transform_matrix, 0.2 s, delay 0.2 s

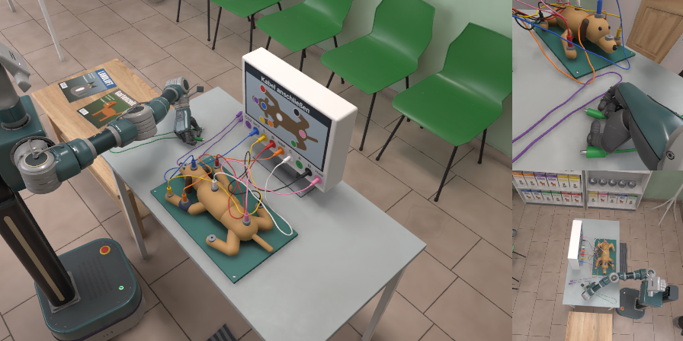R 605 2 -4, 32 -34 -88, -72 -70 1, 12, tips 17 28 106, 17 66 108, 6 44 74, -10 40 66, -21 39 60. Base. Camera 146 -1198 1209, 35 58 -74, 86 -51 0
matrix: 0.616 -0.718 0.324 0.605 -0.631 -0.696 -0.343 0.002 0.472 0.007 -0.882 -0.004; gripper: 0.012; thumb: 0.017 0.028 0.106; index: 0.017 0.066 0.108; middle: 0.006 0.044 0.074; ring: -0.010 0.040 0.066; little: -0.021 0.039 0.060
base: 0.000 0.000 0.000

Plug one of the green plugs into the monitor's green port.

matrix: 0.618 -0.718 0.322 0.605 -0.631 -0.696 -0.343 0.002 0.470 0.009 -0.883 -0.006; gripper: 0.004; thumb: 0.018 0.033 0.106; index: 0.019 0.058 0.108; ring: -0.010 0.041 0.066
